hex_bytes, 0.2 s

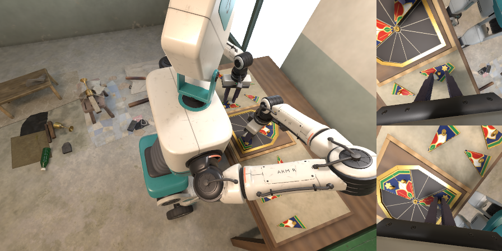R 310 735 384, 0 100 0, -74 0 -67, 12. L 247 732 615, 0 100 0, -100 0 0, 36. Base. Camera 795, 2 85 52, 100 -3 0

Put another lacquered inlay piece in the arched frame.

7FF7FF81C800800800FFA805801843800800800B75800800800
